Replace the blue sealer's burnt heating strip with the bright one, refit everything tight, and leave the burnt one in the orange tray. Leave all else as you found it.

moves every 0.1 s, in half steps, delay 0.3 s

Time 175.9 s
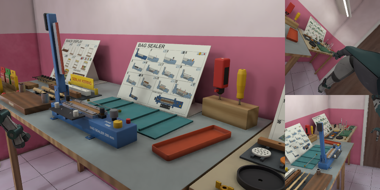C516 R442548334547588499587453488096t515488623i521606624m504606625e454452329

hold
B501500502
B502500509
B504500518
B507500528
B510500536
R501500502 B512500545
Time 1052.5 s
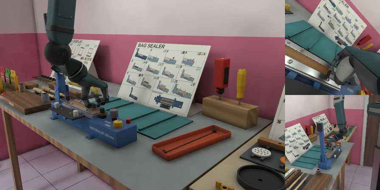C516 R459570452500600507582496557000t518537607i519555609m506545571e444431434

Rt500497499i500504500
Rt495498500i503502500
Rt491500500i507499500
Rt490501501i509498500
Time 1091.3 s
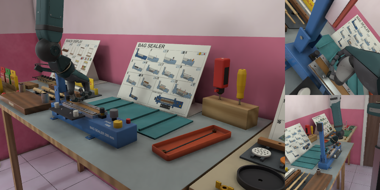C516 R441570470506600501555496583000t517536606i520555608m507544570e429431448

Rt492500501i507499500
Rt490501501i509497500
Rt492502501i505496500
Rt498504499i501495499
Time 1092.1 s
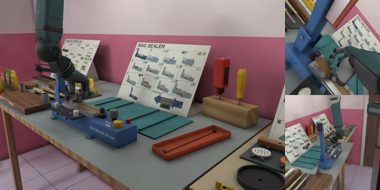C516 R441570470506600501555496583000t509536606i527556607m507544570e429431448

Rt506505498
Rt506506497i496495496
Rt506506496
Rt506506496
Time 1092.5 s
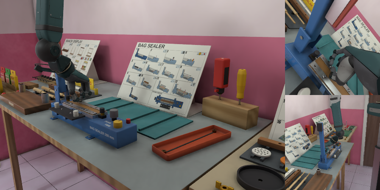C516 R442570470506600501555496583000t512538606i525553608m507544570e429431448

Rt506506496i498494496
Rt506507496i498494496
hold
Rt502499500i498501500
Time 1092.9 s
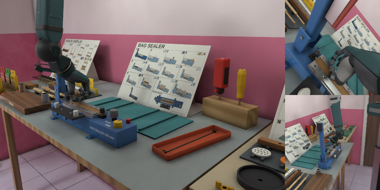C516 R442570470506600501555496583000t515537606i522554608m507544570e429431448

Rt502498499i499504499
Rt502497499i500505499
Rt498497500i502504500
Rt494499500i506501500
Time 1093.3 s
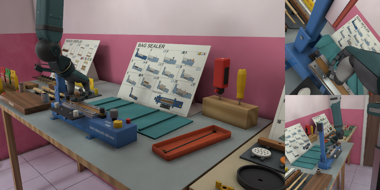C516 R441570470506600501555496583000t518536606i519555608m507544570e429431448

Rt490501500i508498500
Rt491502500i507497500
Rt496503500i503495500
Rt501506499i498493498
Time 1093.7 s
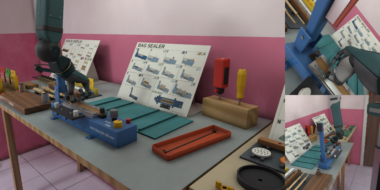C516 R441570470506600501555496583003t517534605i521560608m507544570e429431448

Rt505509498i495491497
Rt506507498
hold
Rt506505498
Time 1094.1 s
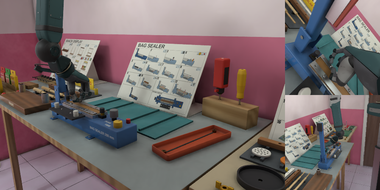C516 R441570470506600501555496583000t510537605i527554607m507544570e429431448

Rt506505497i497495497
Ri496495496
Rt506506496
Ri497494496
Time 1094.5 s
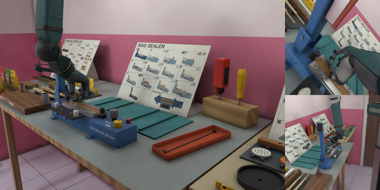C516 R441570470506600501555496583000t512538606i525553608m507544570e429431448

Rt505507496i498493496
hold
Rt502506496
Rt502503498i500497498
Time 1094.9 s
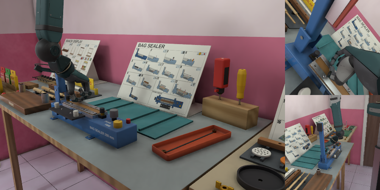C516 R441570470506600501555496583000t516537606i521555608m507544570e429431448

Rt502499499i500503499
Rt502497499i500505499
Rt501497500
Rt499497500
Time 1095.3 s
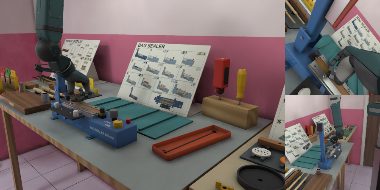C516 R441570470506600501555496583000t518536606i519555608m507544570e429431448

hold
Rt498500500i501500500
Rt500500501i500501500
Rt499500501m500499503
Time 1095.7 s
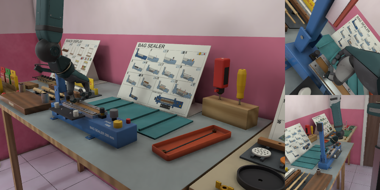C516 R441570470506600501555496583004t519533605i519560607m507544570e429431448

Rt499499501i499502501m500499504
hold
hold
hold
R500502500
